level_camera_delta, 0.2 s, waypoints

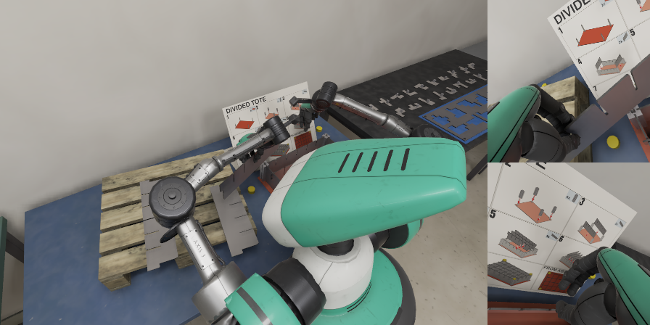R 241 660 833, 2 100 -6, -12 6 99, 13, tips 15 33 124, 23 61 125, 7 61 125, -10 40 66, -22 40 59. L 30 646 642, 2 100 1, 68 -1 -74, 0, tips 15 -39 124, 21 -53 126, 4 -52 124, -13 -49 121, -28 -51 110. Base. Camera 858, 0 72 69, 100 1 0

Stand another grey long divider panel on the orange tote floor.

R501500499500500500500t500500500i500500499m500500500r500500500l500500500 L501499499500500500500t499490496i499507497m500500500r501502499l500500500 B491466437
